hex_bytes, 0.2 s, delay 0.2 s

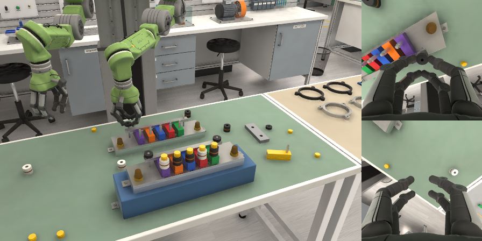R -430 517 906, 1 100 0, -44 0 -90, 29, tips 18 -22 146, 18 23 146, -18 22 146, -18 -23 146. L -187 584 965, 2 99 14, -99 0 11, 20, tips 18 19 146, 18 -17 146, -18 -6 146, -18 6 146. Base. Camera 680, 0 52 85, 100 0 0

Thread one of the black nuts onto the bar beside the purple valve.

800800800800800800C4380080080080080080080080080080080080080B806830800800800F6A800800800800800800800800800800800800800800800
